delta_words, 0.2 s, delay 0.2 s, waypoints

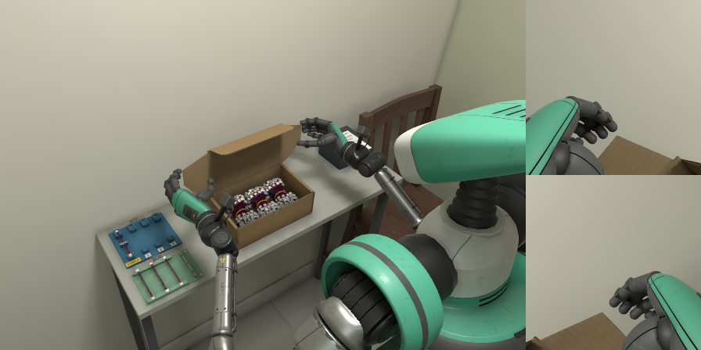R 134 727 1046, -97 14 18, 16 -14 98, 66, tips 15 6 124, 21 87 125, 4 87 125, -13 88 122, -27 90 109. L -155 717 825, 4 11 99, 97 23 -7, 66, tips 15 -6 124, 21 -88 125, 4 -88 125, -12 -88 122, -27 -87 110. Base. Camera 1731, 1 65 76, 100 -2 0

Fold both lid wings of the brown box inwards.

R left 24 up 9 near 3 tipnear 4 cw 5 tipleft 7 open 1t500499500i500500500m500501500r500500500l500500500 L left 4 up 1 away 29 tipaway 3 cw 3 tipright 11 open 1t500500501m500500500r500500500l500498499 B500500500
